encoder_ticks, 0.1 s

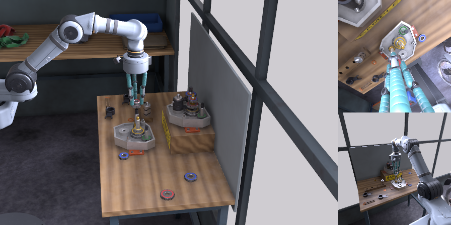R joints 13 -11 39 62 -29 94 -35, 657 -54 178, 0 -1 -100, 9 -100 1, 30. Torso joints 760. Base. Camera 519 -1633 1020, 15 86 -49, 99 -16 2
2199,1920,2497,2755,1721,3117,1649,30,760,0,0,2048

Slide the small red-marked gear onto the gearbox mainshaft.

2200,1916,2499,2771,1734,3091,1663,21,760,0,0,2048
